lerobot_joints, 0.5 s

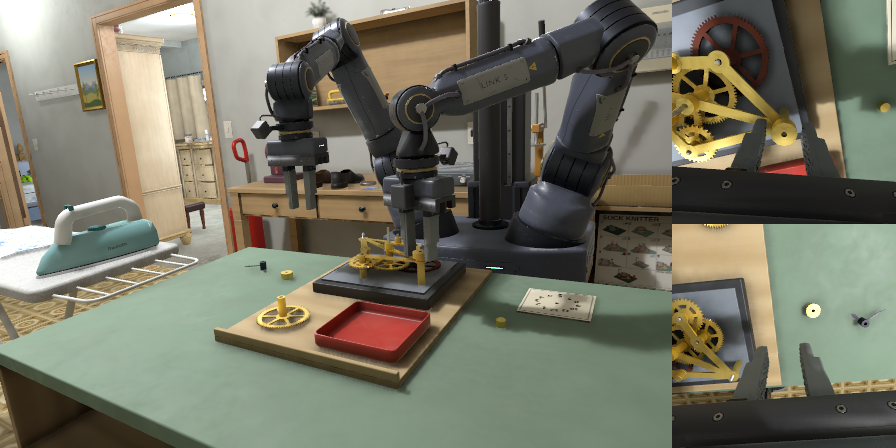R joints -5 18 1 94 -21 72 14, 455 -232 158, 0 0 -100, -1 -100 0, 30. L joints -4 47 38 85 -45 75 -145, 482 16 91, 0 0 -100, 34 94 0, 34. Torso joints 484. Base. Camera 1162 298 311, -82 -53 -22, -53 85 -8
{"right_j1.pos": -5.4, "right_j2.pos": 18.0, "right_j3.pos": 1.0, "right_j4.pos": 93.8, "right_j5.pos": -21.4, "right_j6.pos": 71.5, "right_j7.pos": 14.4, "right_grip.pos": 27, "left_j1.pos": -4.1, "left_j2.pos": 47.2, "left_j3.pos": 38.0, "left_j4.pos": 85.1, "left_j5.pos": -45.1, "left_j6.pos": 74.8, "left_j7.pos": -144.9, "left_grip.pos": 31, "t1.pos": 483.6, "forward.pos": 0.0, "left.pos": 0.0, "turn_left.pos": 0.0}

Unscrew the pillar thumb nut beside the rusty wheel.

{"right_j1.pos": -5.4, "right_j2.pos": 18.0, "right_j3.pos": 1.0, "right_j4.pos": 93.9, "right_j5.pos": -21.5, "right_j6.pos": 71.4, "right_j7.pos": 14.5, "right_grip.pos": 27, "left_j1.pos": -4.4, "left_j2.pos": 46.7, "left_j3.pos": 37.2, "left_j4.pos": 85.2, "left_j5.pos": -44.5, "left_j6.pos": 74.5, "left_j7.pos": -139.8, "left_grip.pos": 0, "t1.pos": 484.1, "forward.pos": -0.1, "left.pos": 0.2, "turn_left.pos": 0.0}
